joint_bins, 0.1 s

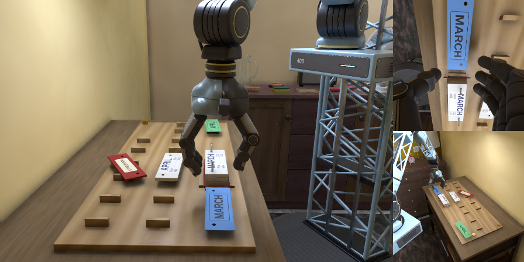R joints -25 47 1 96 -3 38 55, 699 302 108, 1 -2 -100, 89 -46 1, 65, tips 0 -45 176, 30 44 178, 0 43 178, -30 43 178. Torso joints 574. Base. Camera 1014 880 367, -40 -87 -28, -91 42 0

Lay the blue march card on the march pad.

125 134 128 118 129 132 131 109 128 128 128 128 128 128 128 128 128 128 128 128 128 128 128 128
